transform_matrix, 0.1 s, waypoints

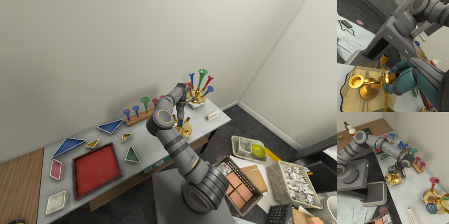R 446 0 153, -1 -1 -100, -94 35 1, 23, tips 12 20 104, 20 56 105, 6 55 106. Camera 37 183 768, 63 -16 -76, -21 -98 3
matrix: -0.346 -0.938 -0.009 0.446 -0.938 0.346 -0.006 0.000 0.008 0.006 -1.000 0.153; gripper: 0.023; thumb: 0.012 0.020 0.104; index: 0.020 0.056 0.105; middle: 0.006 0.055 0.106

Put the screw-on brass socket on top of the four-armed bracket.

matrix: -0.337 -0.941 0.001 0.446 -0.941 0.337 -0.001 -0.003 0.000 -0.001 -1.000 0.153; gripper: 0.009; thumb: 0.016 0.032 0.101; index: 0.019 0.048 0.102; middle: 0.006 0.050 0.104
